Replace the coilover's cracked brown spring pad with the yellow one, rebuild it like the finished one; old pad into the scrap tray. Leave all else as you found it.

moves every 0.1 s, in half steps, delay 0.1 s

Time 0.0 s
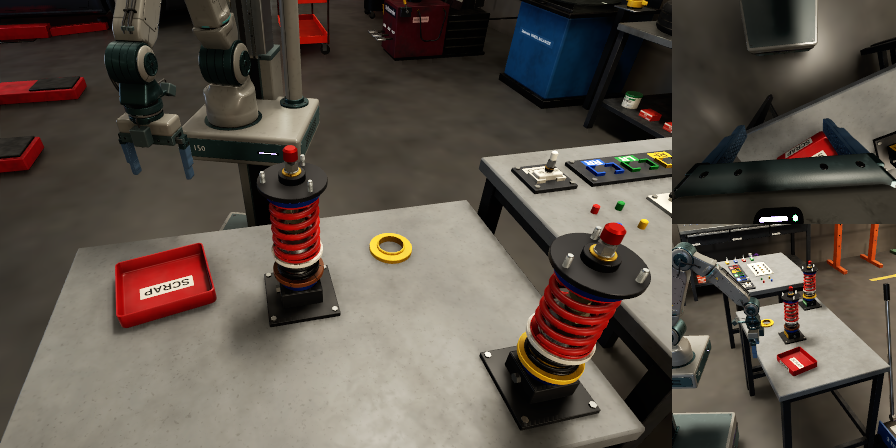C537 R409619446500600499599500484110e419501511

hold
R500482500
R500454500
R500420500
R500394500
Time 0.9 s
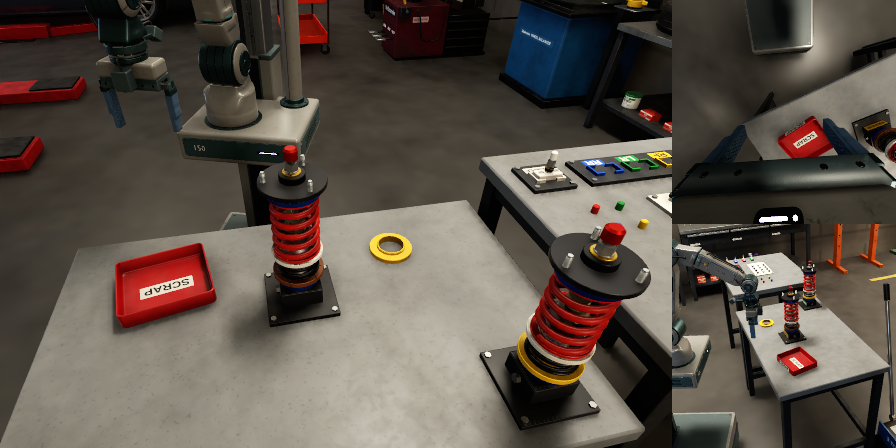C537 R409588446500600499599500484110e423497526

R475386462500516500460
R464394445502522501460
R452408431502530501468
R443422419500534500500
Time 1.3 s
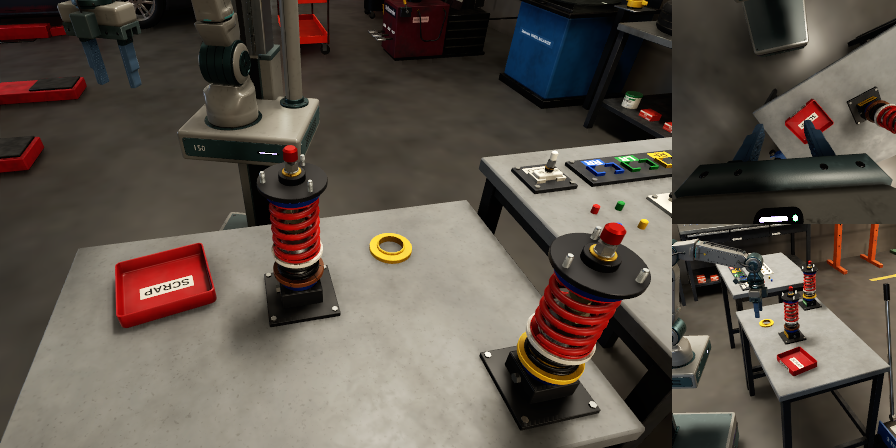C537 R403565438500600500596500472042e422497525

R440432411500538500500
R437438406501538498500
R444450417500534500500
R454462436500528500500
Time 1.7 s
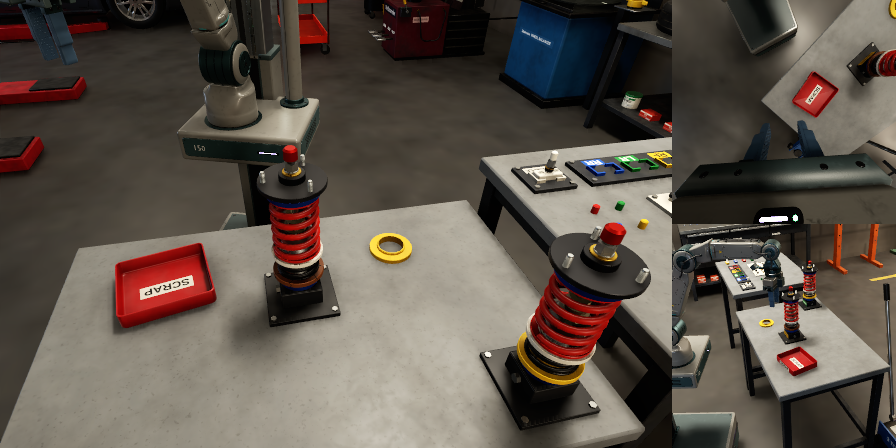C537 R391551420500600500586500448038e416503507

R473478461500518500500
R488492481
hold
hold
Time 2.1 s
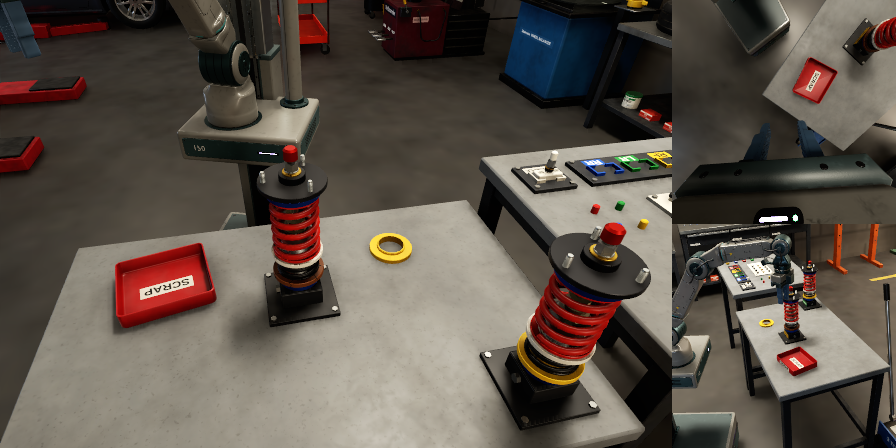C537 R386546414500600500580500440038e412509495

hold
hold
B500500502
B500500511
B500500527
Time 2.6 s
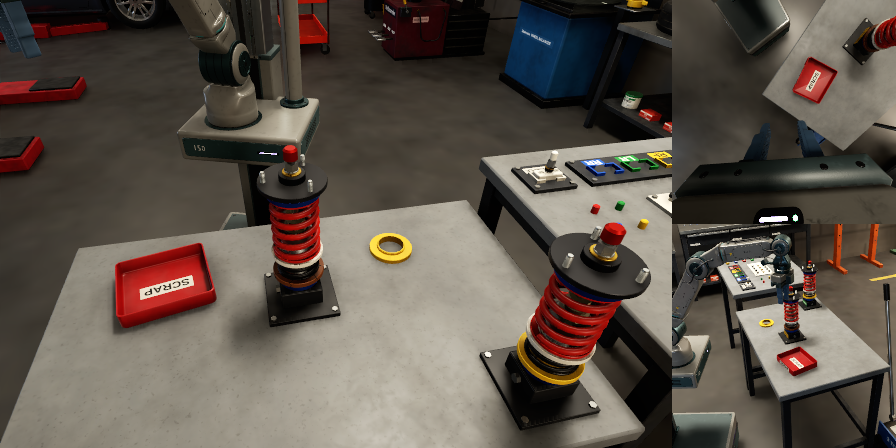C537 R387547413500600500580500440038e412509495

R503500499 B500500546
R504500499 B500500560
R504500499 B500500569
R502500501 B500500571
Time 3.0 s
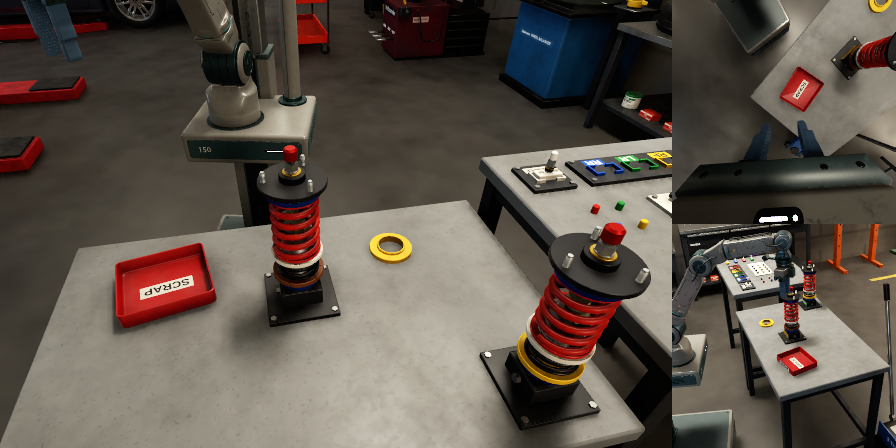C537 R406547409500600500587500451038e419510494

B500500568
B500500559
B500500546
B500500528
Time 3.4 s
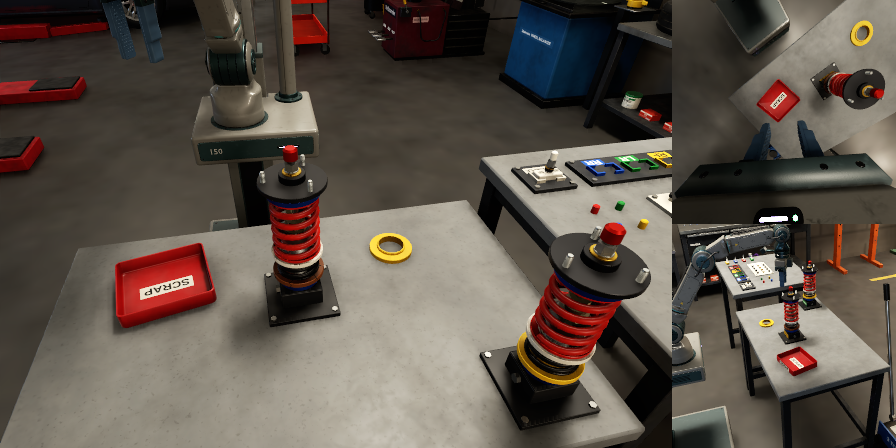C537 R435547407500600500595500468038e432509493

R496500499 B502500513
B509500513
B522501529
B535502550
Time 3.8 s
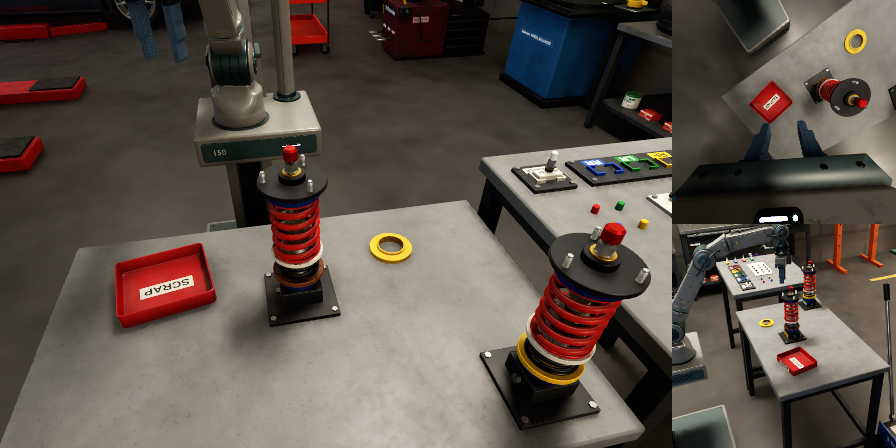C537 R442546406500600500596500472038e436510492

R507502498 B543502563
B544503563
B540502557
B531501543
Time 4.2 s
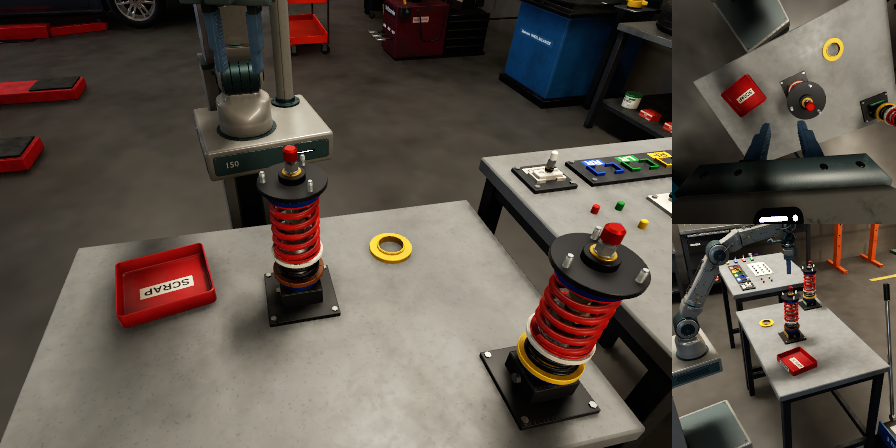C537 R473547394500600500599500490038e451509479

B517501522
R494498500
hold
hold
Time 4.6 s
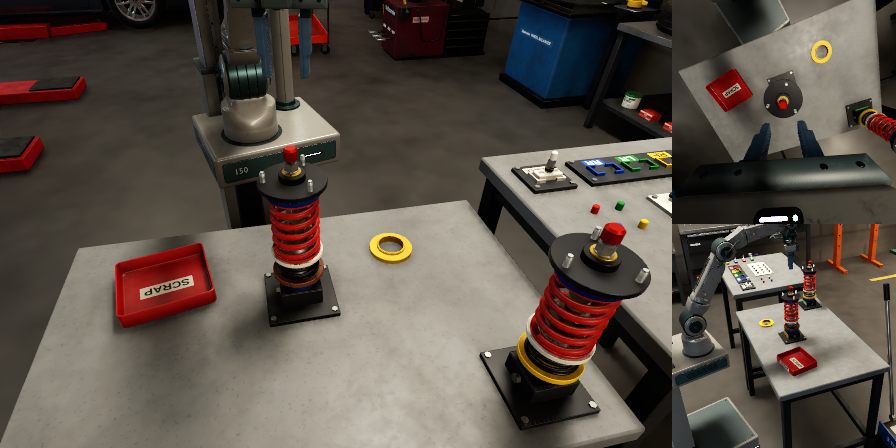C537 R484547391500600500600500496038e459510472

hold
R500500500
hold
hold
hold
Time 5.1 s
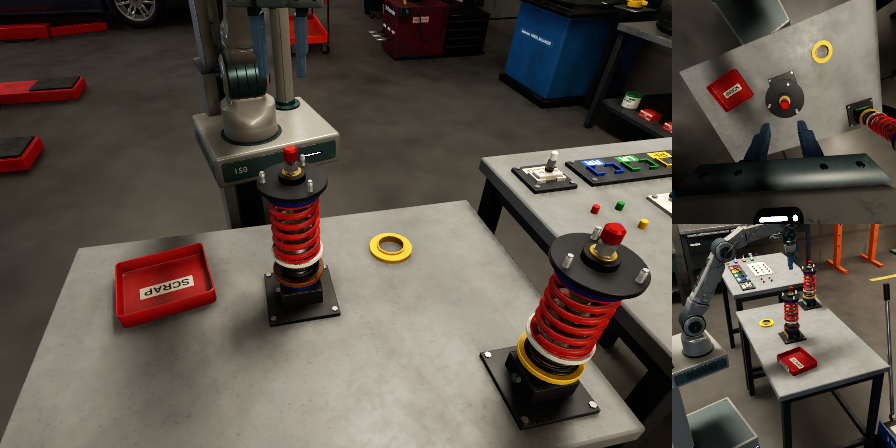C537 R484547391500600500600500495038e459509473

R500504500
R500518500e500518500
R500536500e500536500
R500550500e500546500
R500554500e499544502
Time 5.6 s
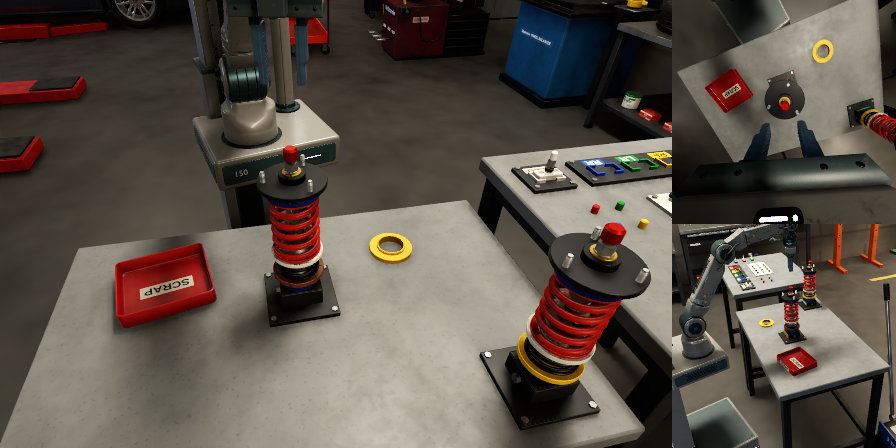C537 R484551391500600500600500495038e459513473

R500550500e499544502
R500546500e500544500
R500540500e500544500
R500528500e501544496
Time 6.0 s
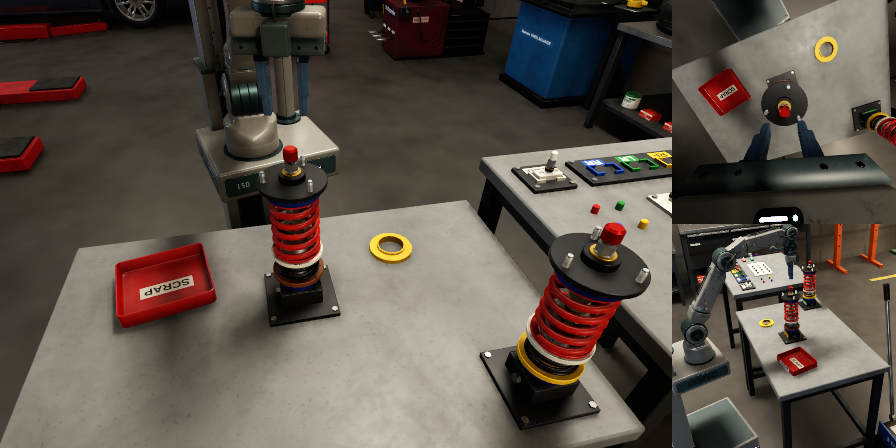C537 R484561391500600500600500495038e459522473

R500512500e501528496
hold
hold
hold
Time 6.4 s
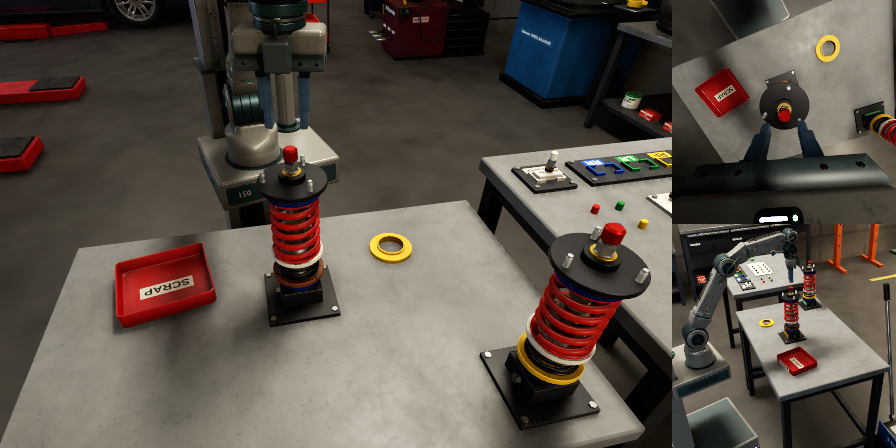C537 R484565391500600500600500495038e459528472

hold
hold
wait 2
R499512502500510500500
R501526503499518502500
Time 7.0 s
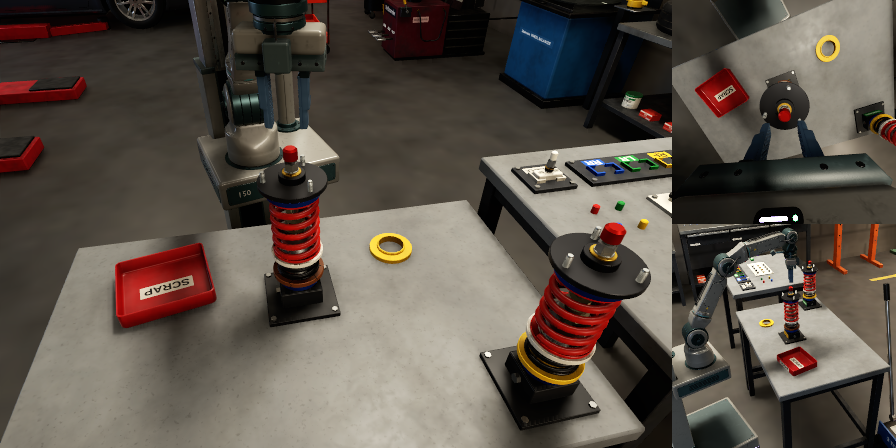C537 R484565391500600500600500495038e459528472

R501538503499522502500
R503544503500522500500
R501546503
R501542503500506500500
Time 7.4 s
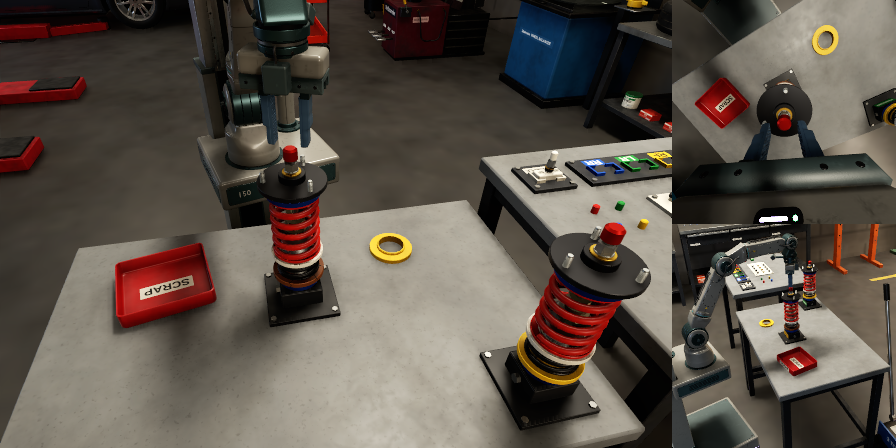C537 R484573391500600500598500480038e459526475

R500526500
R500510500
hold
R500500500500500500462
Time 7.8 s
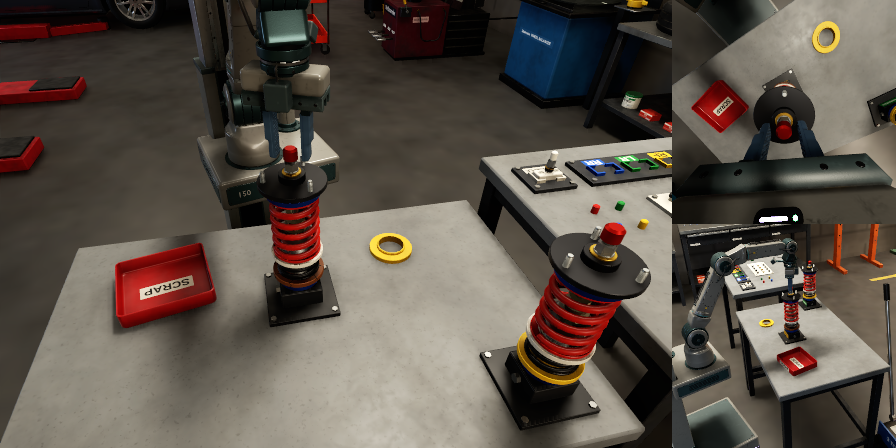C537 R484577391500600500598500479038e459526475

hold
hold
hold
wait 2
R500484500
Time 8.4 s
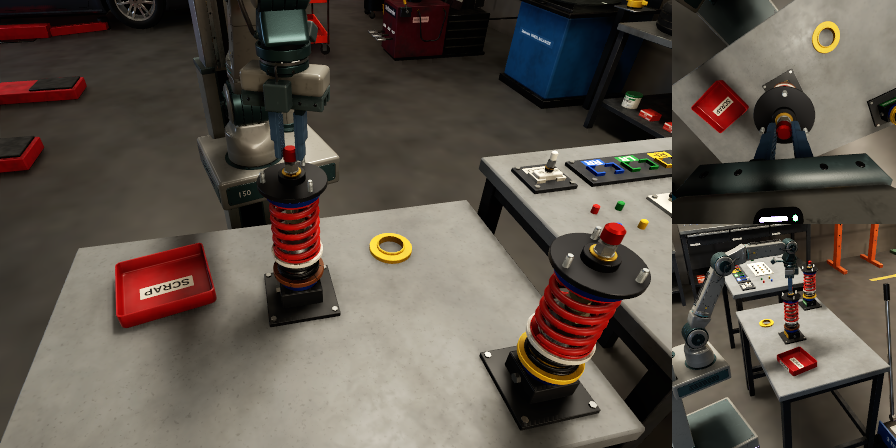C537 R484577391500600500598500479021e459526475

R497466503500502500500
R481454517498506499500
R459466539500514500500
R432504561500522500500
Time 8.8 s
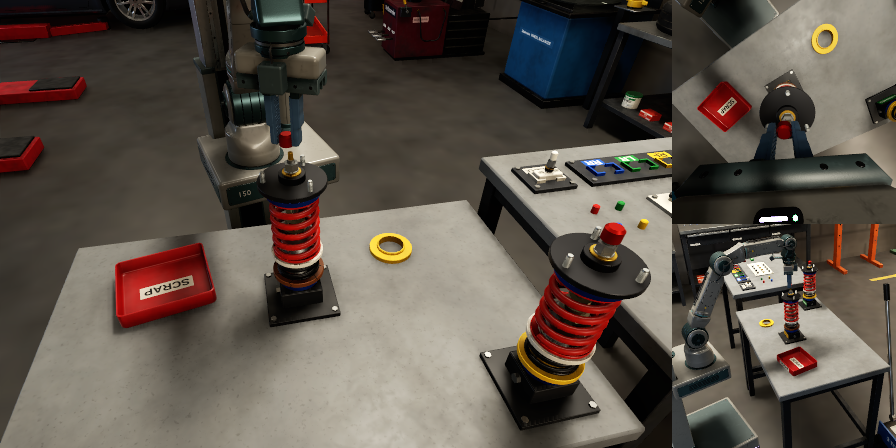C537 R482571393500600500597500476021e458525477

R418534579500530500500
R416564585500536500500
R424582580500538500500
R441604566502538501500
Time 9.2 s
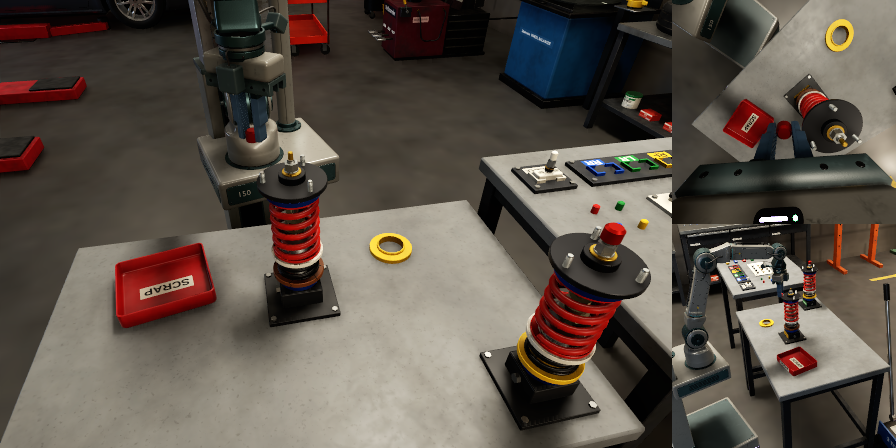C537 R466580409500600499589500455021e451517494

R458618553502538501500
R479628535502538501500
R494632523500536500500
R503636516500532500500
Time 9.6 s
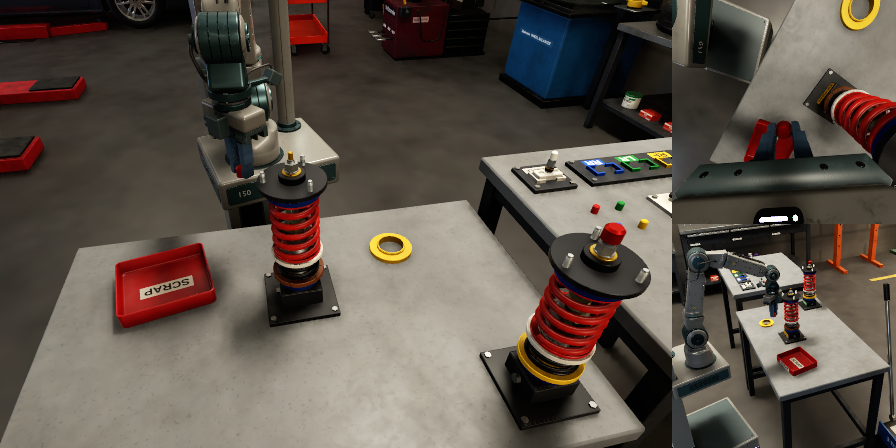C537 R459604418500600500574500433021e448515501

R509638511500532500500
R512636508500530500500
R510632508499528502500
R506620506497520501500
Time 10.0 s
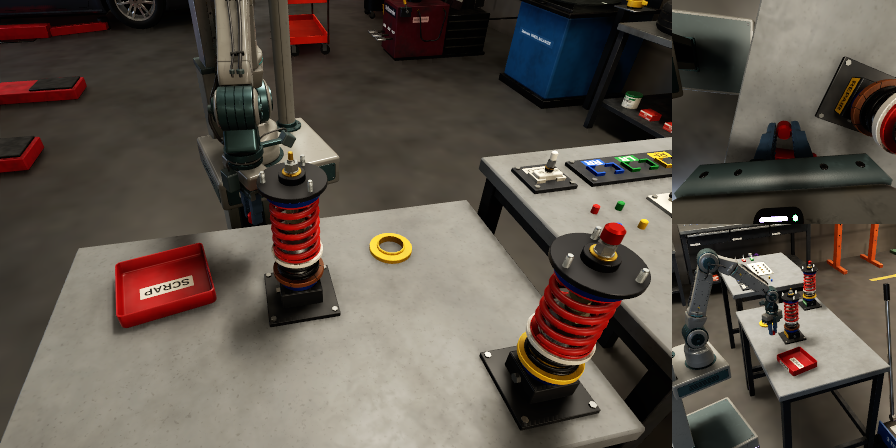C537 R460633421500600501557501418021e452518491

R503602503498512499500
R501570503
R500544500500502500500
R500520500
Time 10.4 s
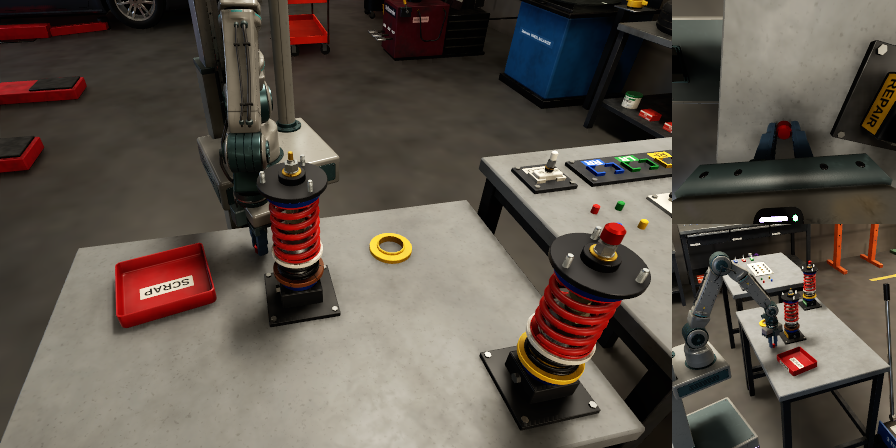C537 R461652421500600500550500414021e456524478

hold
hold
R500502500500500500518
hold
hold
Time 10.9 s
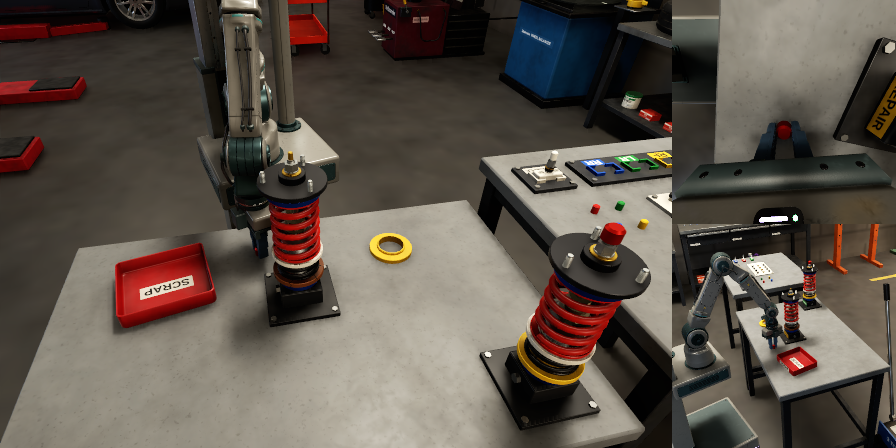C537 R461653421500600500550500413029e457525476

hold
hold
hold
R500470500
R500438500500502500496
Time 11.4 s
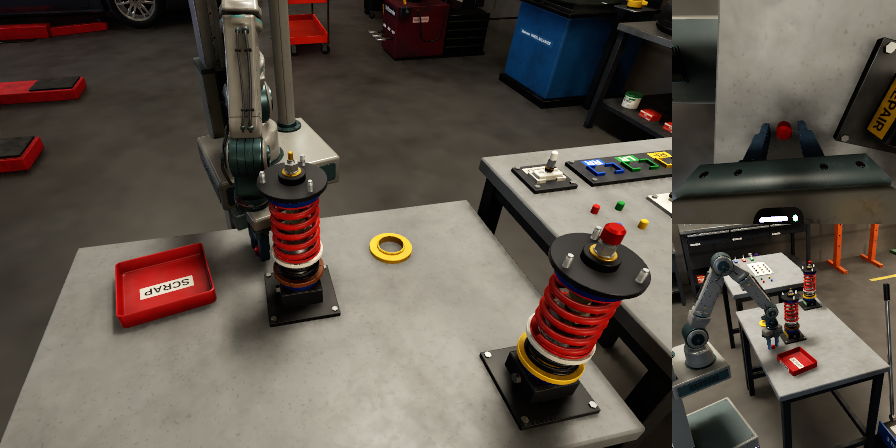C537 R461653421500600500550500413039e457525476

R497402497498510499500
R494384494500520500500
R493372491500528500500
R490370492500530500500
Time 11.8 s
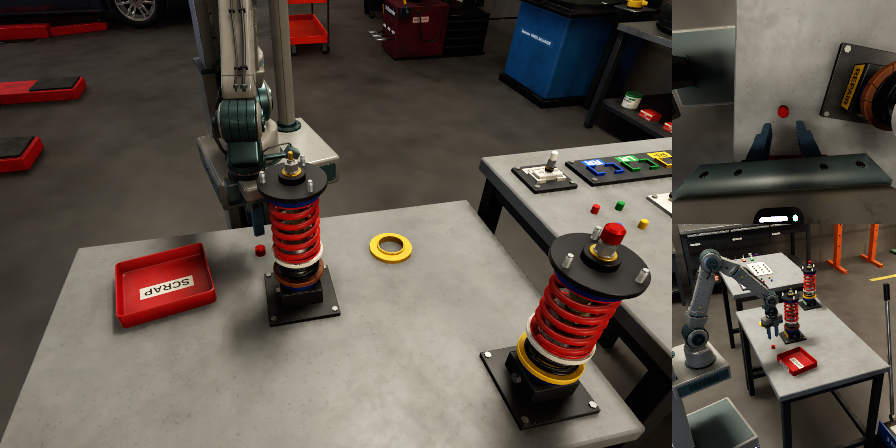C537 R460632421500600500542500409035e454519488

R490370492500530500500
R491370490502530501500
R496372486502530501500
R505374480500532500500
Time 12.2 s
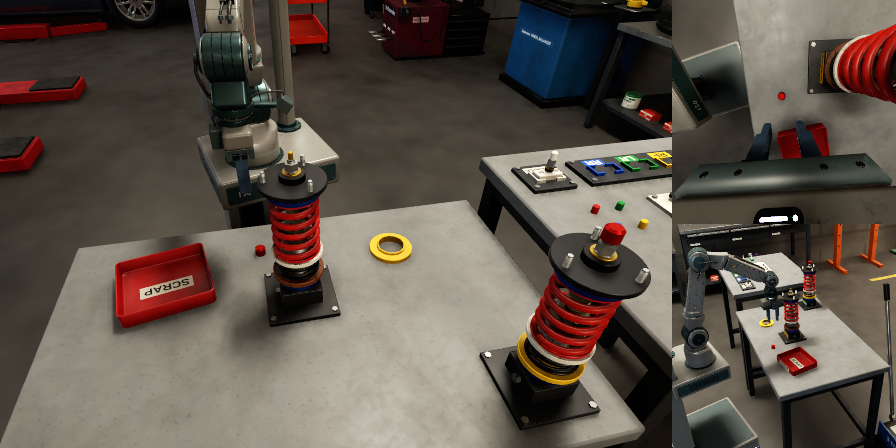C537 R458605419500600500522500402035e449515500

R520380467500536500500
R536388451500538500500
R556408435502538501500
R572426425502538501500
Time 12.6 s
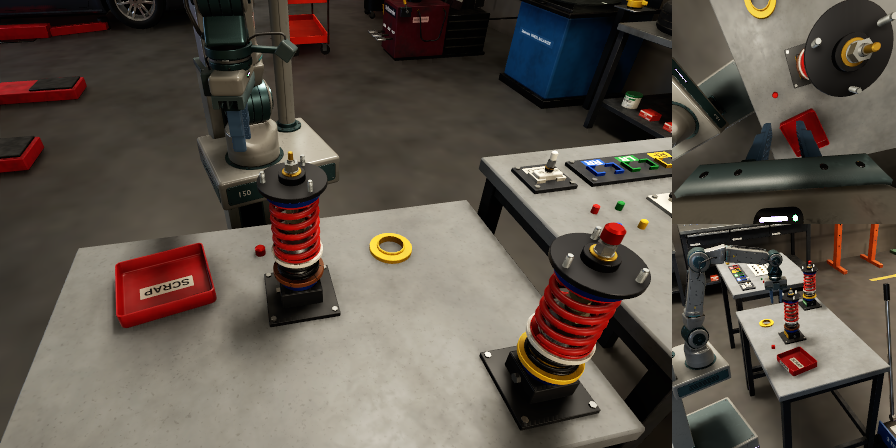C537 R463581412500600500497500400035e450515500

R584450415500534500500
R589472412500532500500
R573508430500524500500
R552540452500516500500
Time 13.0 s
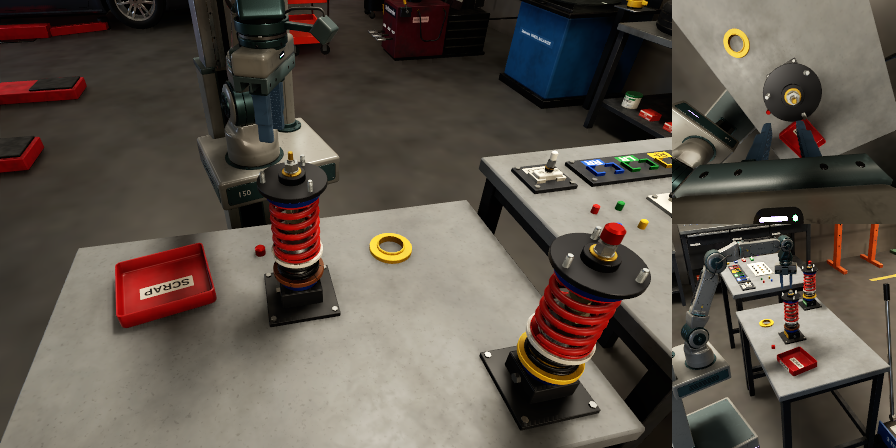C537 R479571396500600500473500404035e459522483

R525554477
R508550490
R501532498
R500512500498500499466
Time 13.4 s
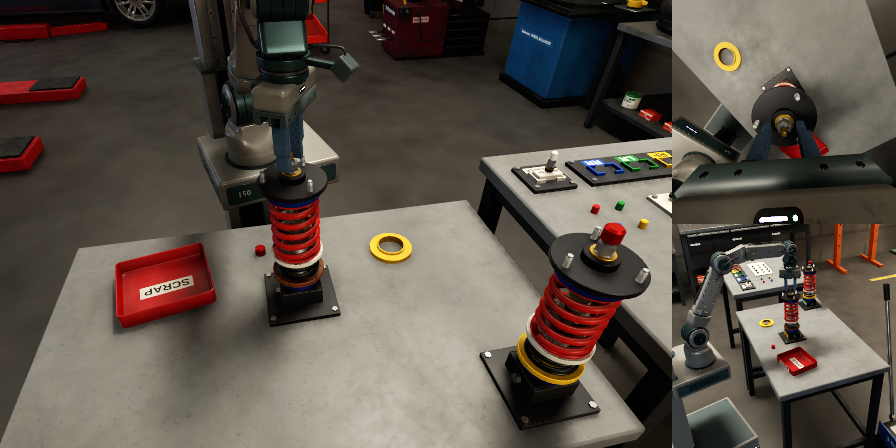C537 R484581391500600501469500405035e464526477

hold
R500498500500500500500
hold
hold
